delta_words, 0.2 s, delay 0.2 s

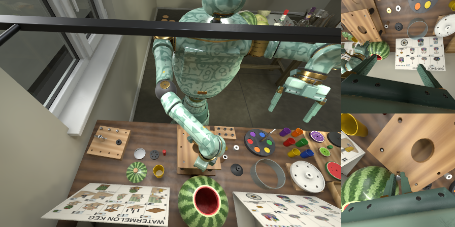R 149 709 207, 0 100 0, 53 0 85, 15. L 441 456 316, -19 87 -46, 92 -1 -39, 110. Base. Camera 877, 1 83 56, 100 -1 0

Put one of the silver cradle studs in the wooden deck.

R down 18 tipaway 0 close 6 L right 0 B500500500
